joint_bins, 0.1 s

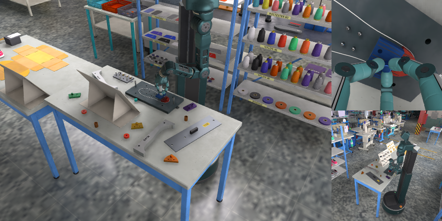R joints 72 -11 130 -35 -97 -128, 98 -255 70, 1 -1 -100, 71 70 0, 9, tips 0 -13 152, 10 6 152, -11 7 152. Torso joints 762. Base. Camera 1723 -414 1204, -78 9 -62, 12 99 -1

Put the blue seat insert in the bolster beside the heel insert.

128 127 126 128 130 130 0 128 128 128 128 128 128 128 128 128 128 128 128 128
